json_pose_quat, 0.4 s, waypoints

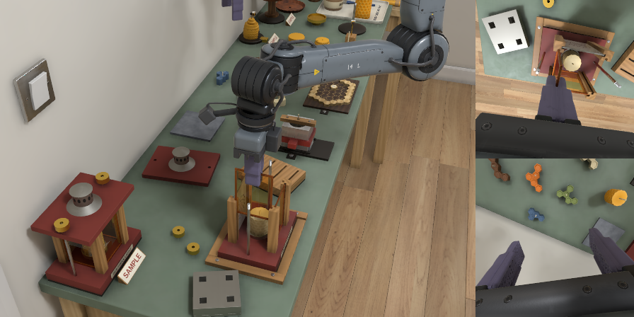R 218 -326 265, 0 0 -100, 0 100 0, 94. L 374 341 208, 1 0 -100, -59 -80 -1, 2. Base. Camera 639 1112 869, -23 -76 -60, -96 29 0
{"right": {"position": [0.218, -0.326, 0.265], "rotation": [0.000, 0.000, -1.000, 0.000], "gripper": 0.094}, "left": {"position": [0.374, 0.341, 0.208], "rotation": [0.001, -0.950, 0.313, -0.005], "gripper": 0.002}, "base": [0.000, 0.000, 0.000]}

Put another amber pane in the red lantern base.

{"right": {"position": [0.218, -0.326, 0.266]}, "left": {"position": [0.374, 0.341, 0.156], "rotation": [0.003, -0.950, 0.313, -0.005], "gripper": 0.000}}
